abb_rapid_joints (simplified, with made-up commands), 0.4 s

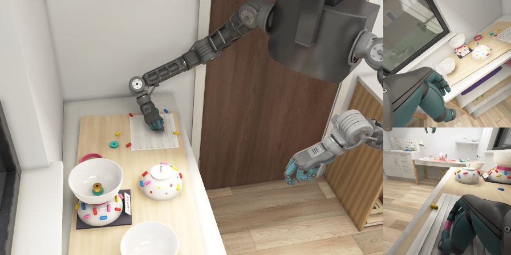R joints -7 39 14 68 87 -89 -67, 332 -464 10, -34 36 -87, 70 71 2, 11, tips 18 27 106, 18 64 107, 6 43 71, -10 40 63. L joints 32 51 -22 115 66 -79 -2, 518 241 313, 0 0 -100, -77 64 0, 40, tips 15 -19 125, 23 -74 125, 6 -74 125, -10 -40 66. Torso joints 458. Base. Camera 1408 492 1183, -62 -46 -63, -62 78 4
T_ROB_R: MoveAbsJ [-6.8,39.2,13.6,68.0,86.8,-89.1,-67.3], v10, fine, tool0;
T_ROB_R: g_MoveTo 11.4;
T_ROB_R: Set_thumb [18.2,27.1,105.8];
T_ROB_R: Set_index [18.2,63.7,107.0];
T_ROB_R: Set_middle [6.4,43.3,71.1];
T_ROB_R: Set_ring [-9.9,40.4,63.1];
T_ROB_L: MoveAbsJ [31.7,51.3,-22.4,115.2,66.4,-78.9,-2.3], v10, fine, tool0;
T_ROB_L: g_MoveTo 40.1;
T_ROB_L: Set_thumb [14.7,-19.2,124.6];
T_ROB_L: Set_index [23.3,-74.1,125.4];
T_ROB_L: Set_middle [6.1,-74.5,124.8];
T_ROB_L: Set_ring [-10.2,-40.3,66.2];
Set_torso [458.4];
Set_base [0.0,0.0,0.0];

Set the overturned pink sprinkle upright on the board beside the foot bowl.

T_ROB_R: MoveAbsJ [-7.8,39.6,14.5,70.3,87.4,-89.8,-65.7], v30, fine, tool0;
T_ROB_R: g_MoveTo 9.1;
T_ROB_R: Set_thumb [16.9,27.9,105.9];
T_ROB_R: Set_index [18.6,62.0,106.0];
T_ROB_R: Set_middle [6.4,43.3,68.1];
T_ROB_R: Set_ring [-9.9,41.4,60.4];
T_ROB_L: g_MoveTo 39.8;
T_ROB_L: Set_thumb [14.7,-19.5,123.9];
T_ROB_L: Set_index [23.3,-74.3,125.5];
T_ROB_L: Set_middle [6.0,-74.7,124.9];
T_ROB_L: Set_ring [-10.3,-40.3,65.7];
Set_base [0.0,0.1,0.0];
